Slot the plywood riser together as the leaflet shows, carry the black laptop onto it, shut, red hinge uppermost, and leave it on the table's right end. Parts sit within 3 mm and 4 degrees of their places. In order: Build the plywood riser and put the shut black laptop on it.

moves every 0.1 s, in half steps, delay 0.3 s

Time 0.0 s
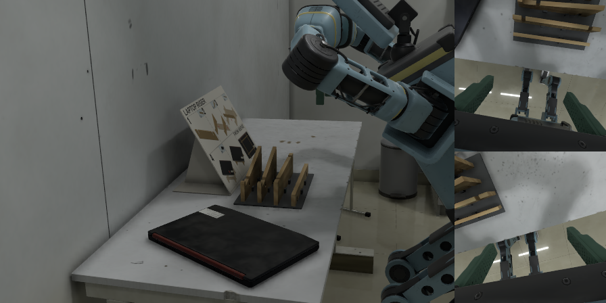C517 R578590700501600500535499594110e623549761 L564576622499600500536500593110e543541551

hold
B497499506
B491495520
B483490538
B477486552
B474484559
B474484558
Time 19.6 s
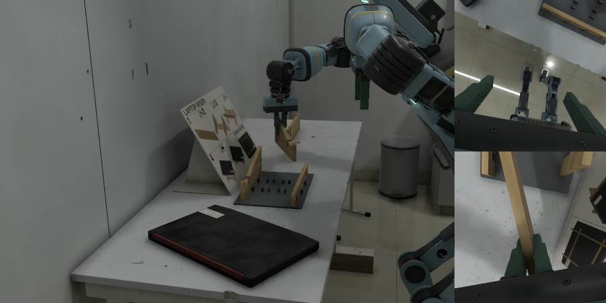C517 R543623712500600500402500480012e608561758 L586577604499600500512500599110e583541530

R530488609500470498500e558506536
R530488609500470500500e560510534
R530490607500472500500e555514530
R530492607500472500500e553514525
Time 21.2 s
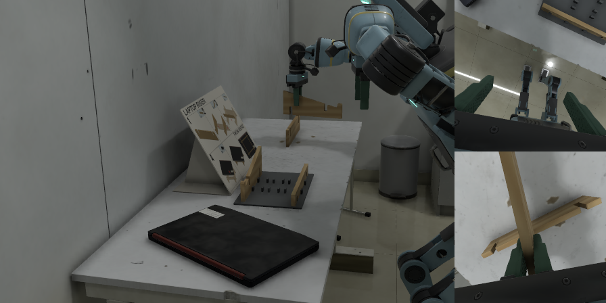C517 R568618805501600499455499411012e638569775 L586576604499600500512500599110e583541530

R510512544502488500500
R503508521
hold
R498498500500498500500
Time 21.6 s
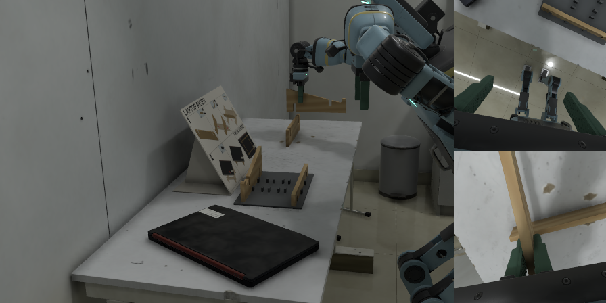C517 R573620823500600499471499404012e631570773 L586576604499600500512500599110e583541530

hold
R500500498
hold
hold
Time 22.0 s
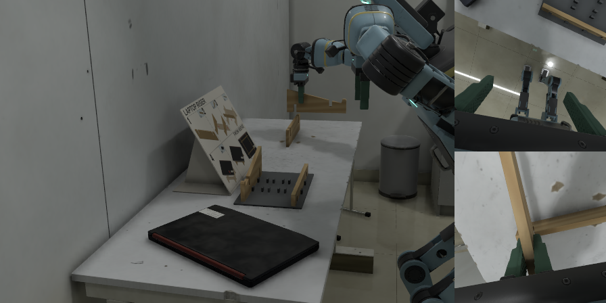C517 R573620825500600499473499404012e630570773 L586576604499600500512500599110e583541530

R508504499500500498500
R514514498e521498507
R514526500
R506534501
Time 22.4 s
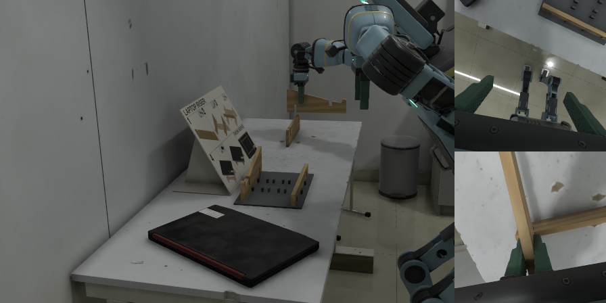C517 R573621824500600499473499404012e631570773 L586576604499600500512500599110e583541530

R502538500
R500534500
R500528500
R500522498
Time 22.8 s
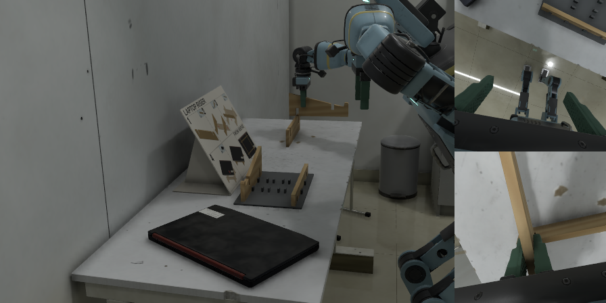C517 R575627824501600499473500404012e634572774 L586577604499600500512500599110e583541530

R500516498
R500514500
hold
R500502500
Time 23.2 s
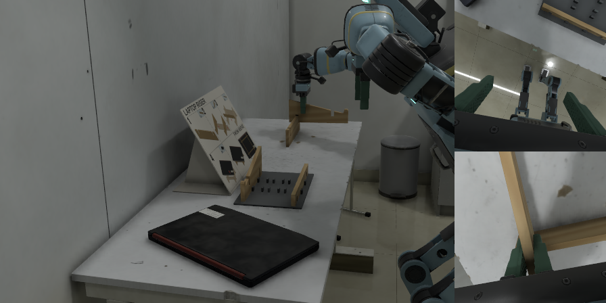C517 R575633824501600499473500404012e634574774 L586576604499600500512500599110e583541530

hold
hold
R500510500
R500520500
R500528500
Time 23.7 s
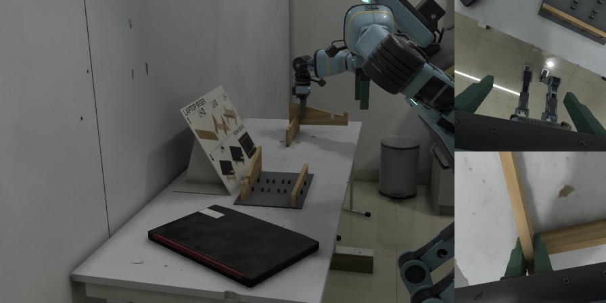C517 R575634824500600499473500404012e634574774 L586576604499600500512500599110e583541530

R500528500
R500524500
R500516500
R502508500
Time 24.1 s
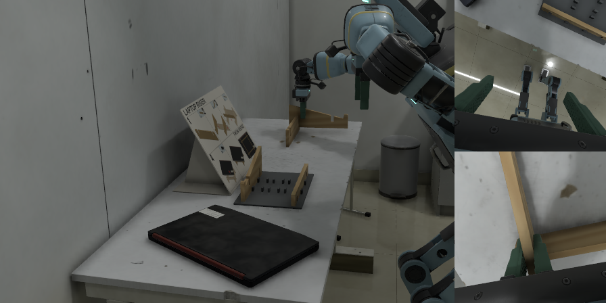C517 R575639824501600499473499404012e633576774 L586576604499600500512500599110e583541530

hold
hold
R500502500500500500524
hold
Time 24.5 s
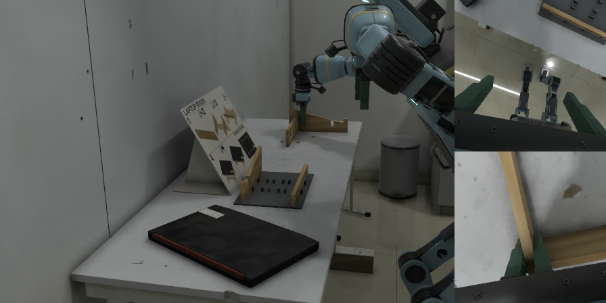C517 R575642824500600499473499404012e633577774 L586576604499600500512500599110e583541530

hold
R500500500500500498500
hold
hold
